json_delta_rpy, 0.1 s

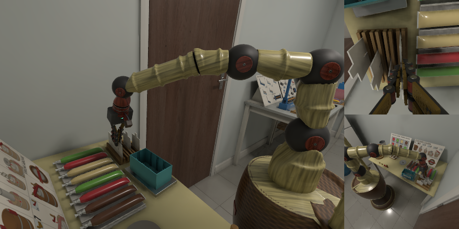R 752 -45 95, 23 -21 -95, 65 76 0, 2. Base. Camera 392 662 540, 15 -92 -37, -98 -19 7

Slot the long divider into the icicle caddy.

{"arm": {"position": {"x": 0.4, "y": 0.4, "z": 13.1}, "rotation": {"roll": 0.0, "pitch": 0.1, "yaw": 0.0}, "grip": 0.00}}
